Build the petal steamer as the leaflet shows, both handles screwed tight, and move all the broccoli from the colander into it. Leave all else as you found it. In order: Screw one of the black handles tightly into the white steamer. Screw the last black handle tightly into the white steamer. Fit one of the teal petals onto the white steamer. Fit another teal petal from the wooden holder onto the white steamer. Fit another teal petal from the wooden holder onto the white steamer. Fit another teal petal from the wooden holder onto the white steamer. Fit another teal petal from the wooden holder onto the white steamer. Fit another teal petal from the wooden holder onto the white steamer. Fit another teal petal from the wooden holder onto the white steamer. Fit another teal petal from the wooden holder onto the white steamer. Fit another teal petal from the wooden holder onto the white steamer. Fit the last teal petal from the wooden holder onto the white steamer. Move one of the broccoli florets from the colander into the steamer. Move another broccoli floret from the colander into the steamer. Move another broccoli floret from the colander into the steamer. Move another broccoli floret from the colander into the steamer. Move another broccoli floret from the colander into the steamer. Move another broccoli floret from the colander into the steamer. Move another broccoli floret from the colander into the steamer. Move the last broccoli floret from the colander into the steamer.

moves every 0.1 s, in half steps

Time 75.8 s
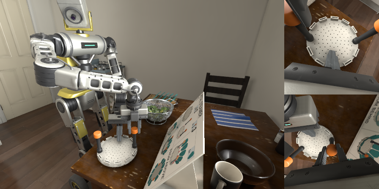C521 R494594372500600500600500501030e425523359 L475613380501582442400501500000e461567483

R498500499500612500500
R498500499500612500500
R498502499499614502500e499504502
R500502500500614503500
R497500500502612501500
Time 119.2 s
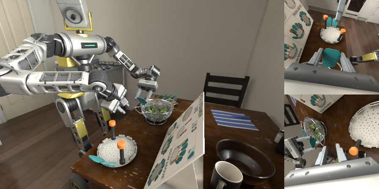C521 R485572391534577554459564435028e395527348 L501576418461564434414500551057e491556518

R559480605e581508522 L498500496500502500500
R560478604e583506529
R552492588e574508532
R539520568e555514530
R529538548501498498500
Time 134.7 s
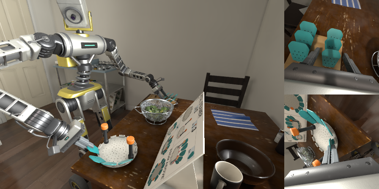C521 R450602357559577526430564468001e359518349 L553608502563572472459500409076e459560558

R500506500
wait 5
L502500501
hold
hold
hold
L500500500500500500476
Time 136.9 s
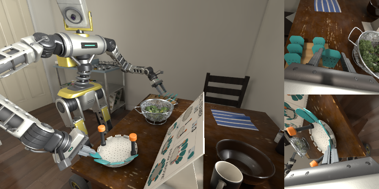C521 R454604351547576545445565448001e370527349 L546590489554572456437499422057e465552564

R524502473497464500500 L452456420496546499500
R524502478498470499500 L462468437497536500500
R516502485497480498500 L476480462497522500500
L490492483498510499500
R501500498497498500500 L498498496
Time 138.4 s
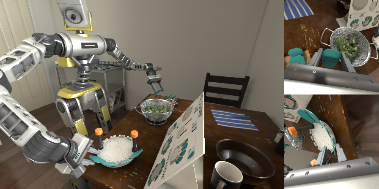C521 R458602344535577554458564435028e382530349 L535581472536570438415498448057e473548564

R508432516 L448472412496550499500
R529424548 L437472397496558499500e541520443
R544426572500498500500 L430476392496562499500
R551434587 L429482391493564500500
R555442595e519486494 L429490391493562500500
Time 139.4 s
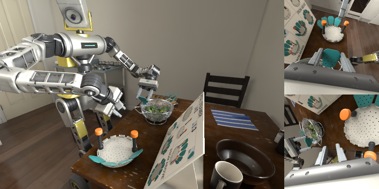C521 R481573385534577554460564435028e391523347 L502576420463565433412499548057e492555520

R559480605500498500500 L487502483
R559480605
R560478604e584500527
R554492589e573502529
R542518568e558512530
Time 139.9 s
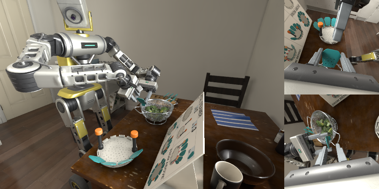C521 R497568413533577555460564434028e413525353 L500576418460564434414499551057e492555518

R529538548
R521542535
R513532522
hold
hold
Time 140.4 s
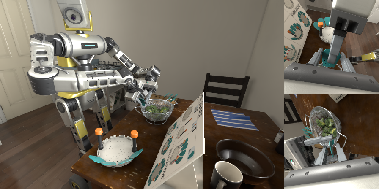C521 R502576421533577555460564434028e420529359 L500576418460564434414499551057e492556518

R498500499
hold
R500500500500498500472
hold
hold
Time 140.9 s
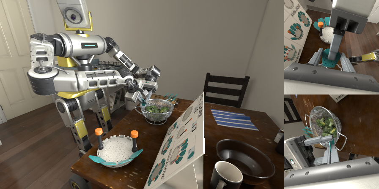C521 R502576421533577555461564434001e420529358 L500576418461564434414499551057e492556518

hold
L500500500500502500500
hold
hold
L500500500500500500519
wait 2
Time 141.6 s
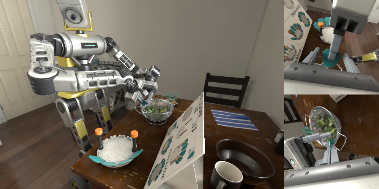C521 R502576421533577555461564434001e420529358 L501576418461564434414500551076e492556518

hold
R498500496 L502498504
R489500477500502500500 L512490521501498498500
R478498449500504500500 L525484543501490498500
R473496416500508500500 L542496571502474501500
R469494393500514500500 L556514593503458502500
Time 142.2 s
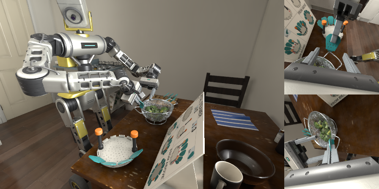C521 R499576413534577554459564435001e412529354 L504574424465565432411500546076e492555527

R470492382500516500500e428480467 L562524605503450502500
R471492377500518500500e434476472 L564526606504448501500
R475492375500520500500 L564526606504448501500
R472494376500522500500 L564526609504448501500
R465498378500524500500 L563524610504448501500
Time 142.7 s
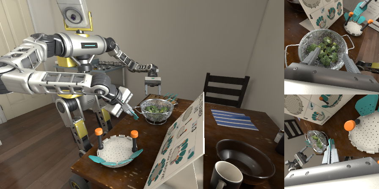C521 R490574378544577547448564444001e395524347 L523581456501567426400498496076e481550555

R456504384500526500500 L563524610503448500500e454468570
R440520399500528500500 L563526610503448500500
R423538419500530500500 L565528612504448501500
R408554453500526500500 L566526613504448501500
R401564482500524500500 L565526614504448501500
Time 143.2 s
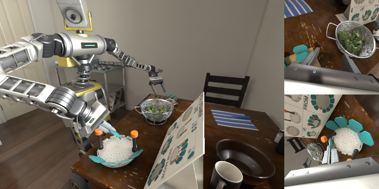C521 R472581354554576535436564459001e373521346 L541587486535570437414498449076e470541570

R402568505500520500500 L562528615504448501500
R408566517500516500500 L562530615504448501500
R426554520500512500500 L563532613504448501500e474524496
R447540515499508502500 L560530608504450501500e481530489
R471520509 L547524589503460502500e489526487
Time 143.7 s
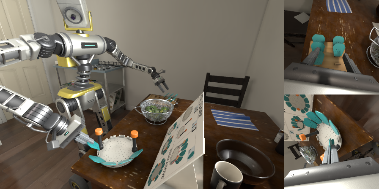C521 R451596357559577526430564468001e358516349 L557595516559572462447500416076e463543572

L534518562503472502500e495518489
L518510533502484501500
hold
hold
hold
hold
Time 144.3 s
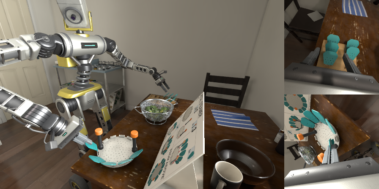C521 R449597357558577526430564468001e357515350 L562597525563573471458500409076e463546571

hold
R500512500501502498500 L502522497
R500524500 L505542496
R500524500 L506550495
R501516498 L505544496
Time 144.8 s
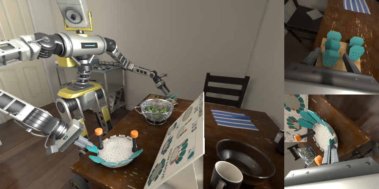C521 R449601357559576526430565469001e358517350 L563604524563573471458500409076e464549568

R502510501 L501528498
R504504501
R504502501 L500502500
R504502501
R502504501
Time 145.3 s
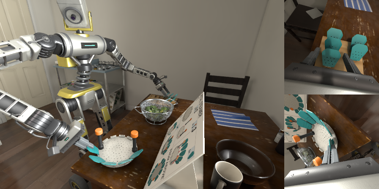C521 R450602357559577526430564469001e359519350 L563608524563573471458500409076e464550566

R500504500
R500504500
hold
hold
hold
L500500500500500500476
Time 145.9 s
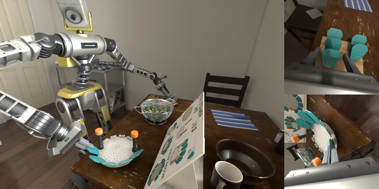C521 R450603357559576526430565469001e359519350 L563608524563573471458500409076e464550566

hold
hold
L500500500
R501504498500496500500 L502492501
R505510494500490500500 L503478500
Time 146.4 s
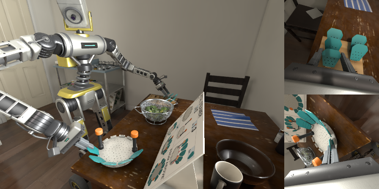C521 R450603357559576527430564468001e359519350 L563607524563573471458500409057e464550567

R509512484500480500500e522514497 L500460493500502500500
R513506475500466500500 L495446484500506500500
R519504467498458499500 L481440461500516500500
R525504466498454499500 L462444427498532499500
R528502466498454499500 L450452406497542500500
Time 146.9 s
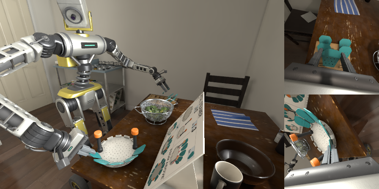C521 R454604351548576544444565449001e369526349 L559594515559572463447500415057e465544571

R531502468497454500500 L447458399497544500500
R533502472497456500500 L453466411497538500500
R529502477497462500500 L464474434496530499500
R521502485498474499500 L476484458497520500500
R510502493 L489492482
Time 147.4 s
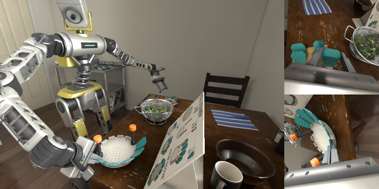C521 R461604344530576558466565432001e391533350 L548586495545571446424498435057e469539572

hold
hold
L502502501
hold
hold
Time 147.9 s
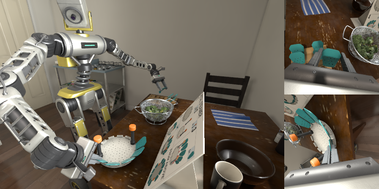C521 R461604344529576558467565432001e392533351 L548585495544571446424498436057e469539572

L501502498
hold
hold
hold
R501502498499500502527
hold
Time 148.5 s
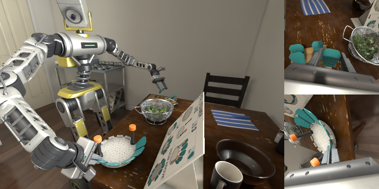C521 R461605344529576558466565432019e392533351 L548585494544571446424498436057e470539572

hold
hold
R495488494 L491496486498506499500
R488470479 L477488461498518499500
R495448484 L459478430497532498500
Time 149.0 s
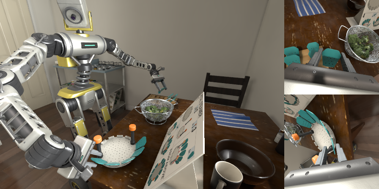C521 R460600341529577558466564431028e391532350 L544584489540570441418498443057e470539571

R512430511502498501500 L443468401496544499500
R533420544503496502500e491464486 L432468386496552499500
R546422569504498505500 L429472381496554499500
R552432585502498507500 L427476380496556499500
R555440595504496508500 L427480380496556499500
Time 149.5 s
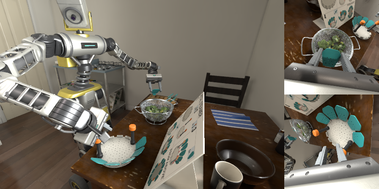C521 R471581357525577560465564432028e389524347 L526576458508568427401498488057e480546560

R558450600505496506500 L426486381496556499500
R558462604505498506500 L426492381496556499500
R556472606505498506500e555498510 L426496384496554499500
R555478607505496506500e564498514 L428502385496554499500
R556480610505496506500e569502521 L436504401496548499500
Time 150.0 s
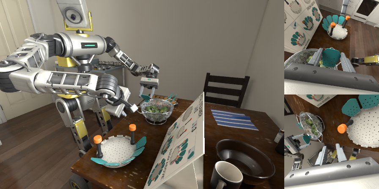C521 R486572386517575564463565433028e403524349 L506576426470565430408499539057e491554531

R556482610504496508500 L451504425497538498500
R555480607504496508500 L470504453498522499500
R556478606505498506500 L487502481500510500500
R545494595504498505500 L498500496500502500500
R529518576e548508533
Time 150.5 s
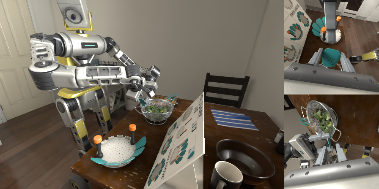C521 R500569413511574566461564434028e423525359 L500576418460565435415500552057e493555518

R516536556
R509540541
R504530528
R501514513
hold
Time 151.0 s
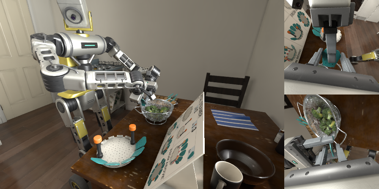C521 R501576421511574567461565435028e427529363 L500576418461565435414500552057e493555518

hold
hold
R500500500500500500472
hold
hold
hold
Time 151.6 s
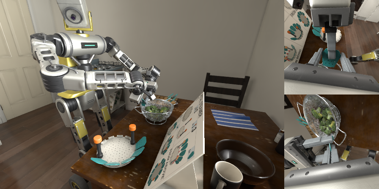C521 R501576421511574567461565435001e427529363 L500576418461565435414500552057e493555518

hold
hold
L500500500500500500519
hold
hold
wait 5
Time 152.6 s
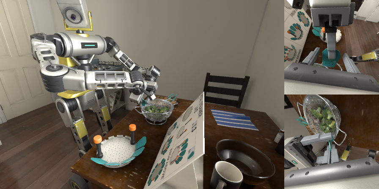C521 R501576421511574567461565435001e427529363 L500576418461565435414500552076e493555518

R494502488500502500500 L509494511500496500500
R479504467500504500500 L521482533500492500500
R456510445500514500500 L542482558500478500500
R435518430502528501500 L565498584503456502500
R421526422502538501500e379492441 L579510602503442502500
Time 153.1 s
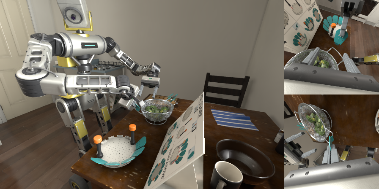C521 R491579408521574564451565442001e414530355 L511574433477565428405499530076e492553531

R416530421500542500500e368486450 L583516607504436501500
R415534420500546500500 L584522606506434502500e458486595
R415538420502548501500 L584528606505434504500
R413538422500550503500 L583534607504432501500
R415538423499550502500 L583536610504432501500
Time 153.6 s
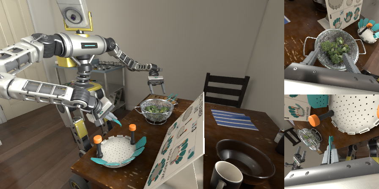C521 R467588387546574549430564469001e378525347 L534581462522568430405498468076e481549556

R413538422500550500500 L580540611506432502500
R415538420502550501500 L579546609506430502500e459508522
R425532430502544501500 L577550608504430501500e458526504
R442524448500532500500 L574554609506432502500e464536488
R465514467500520500500 L564550596506440502500
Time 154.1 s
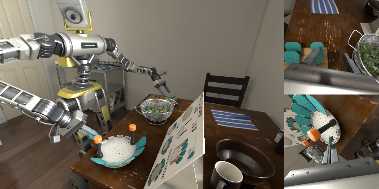C521 R448596369561574528424564498001e357514350 L555593491556572459442499419076e470551562

R486506485 L548540573504452501500
R495502496499502502500 L530528547502468501500
L513512519502486501500
R500500500
hold
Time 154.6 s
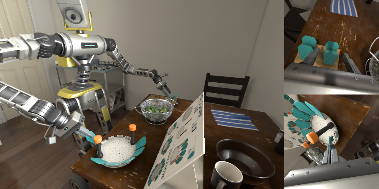C521 R447597368561574527423564499001e355513350 L560598500562573471459500409076e468556558

hold
hold
hold
L498500499
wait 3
R500512500 L504520498
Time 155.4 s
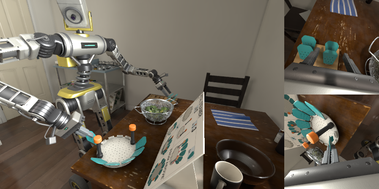C521 R447597368561574527423564499001e355513350 L560598499562573471458500409076e468556558

R501522498 L508540496
R501522498 L511546495
R501516498501500498500 L510542497
R502510501 L504526498
R503504500
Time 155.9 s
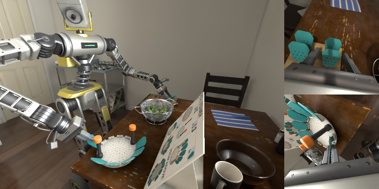C521 R447602368562574527424564499001e357516350 L562608498562573471458500409076e468559554

R503502500
R504502501
R504504501
R502504501
hold
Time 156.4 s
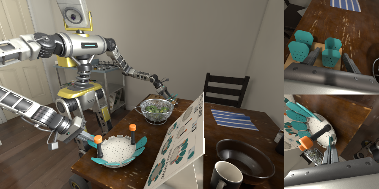C521 R448602368562574527423564499001e358517350 L562608498562573471458500409076e468559554

R500502500
hold
hold
L500500500500498500476
hold
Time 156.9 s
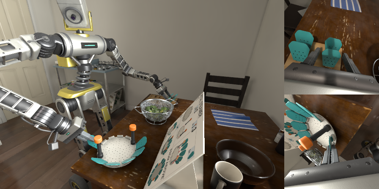C521 R448603368562574527424564499001e358517350 L562608498563573472459500409059e468559554

L500502500500500500500
hold
L502498501
R500508497500496500500 L502486501
R500514493500490500500 L503468500
R500510483499478502500 L494448488500506500500
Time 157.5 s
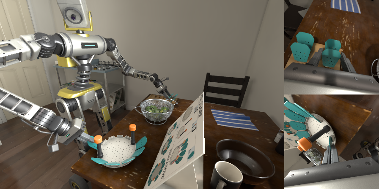C521 R448604368561574530424564497001e358518350 L562605498563573472459500409057e468559555

R503504472499468502500 L483434473500514500500
R506504465500462500500 L464432444498530499500
R507504463500458500500 L446436421497544498500
R510504463498458499500 L439444411496550499500
R513504462498458499500e554526495 L439450414496550499500
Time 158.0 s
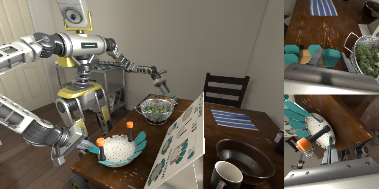C521 R449604359547573549430565471001e365524349 L551587483552571453434499425057e472552560

R516504462497458500500 L450460429497540500500
R520504463497458500500 L463472448497528500500
R522504464497460500500 L480484473498516499500
R524504468497460500500
R523504472497464500500 L501500498
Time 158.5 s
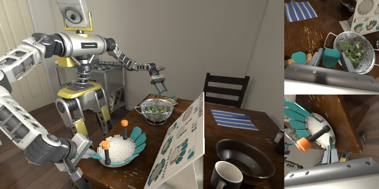C521 R453604351528573562444565449001e385532349 L543581472541570442419499442057e476549560

R520504480497472500500 L503500500499500502500
R511502488496484502500
L500500500
hold
R500504497
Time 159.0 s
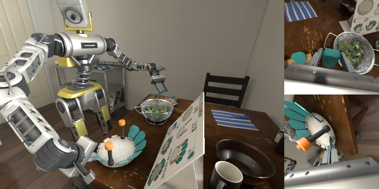C521 R457604348517574566454565439001e395533351 L543581471540570441419498442057e476549560

R500504497500500500500
hold
hold
R500502497497500500527
hold
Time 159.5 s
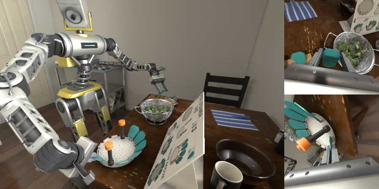C521 R457604347517573566454565439019e396533351 L543581471540570441419498442057e476549560

R500502500
hold
R500496497 L498498496500502500500
R496480482 L484492478500514500500
R494458471 L466482455498526499500
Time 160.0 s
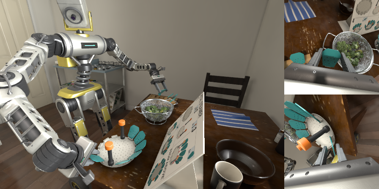C521 R456603346517574565454564439028e395532351 L542580469538570440416498445057e477549560

R509434491 L448474429496542499500
R527416527500502497500 L431470408496554499500
R543410556498502496500e466458482 L423474399496560499500
R548412573496502495500 L418482398496564499500
R552418585496502495500 L418490398496564499500
